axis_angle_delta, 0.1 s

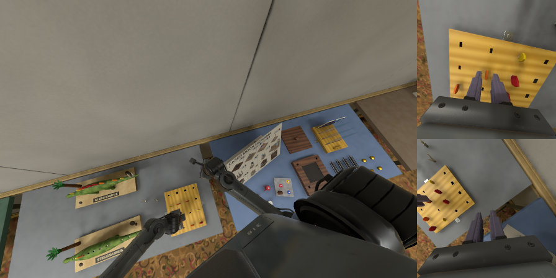R 324 -67 189, 21 21 -96, 71 -70 0, 18. L 192 186 44, 0 0 -100, 96 -29 0, 23. Base. Camera 206 -31 994, 30 -20 -93, -56 -83 0

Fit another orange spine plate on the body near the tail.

right position: 0.0 0.0 0.0
left position: 0.0 0.1 -1.2
base: 0.0 0.0 0.0
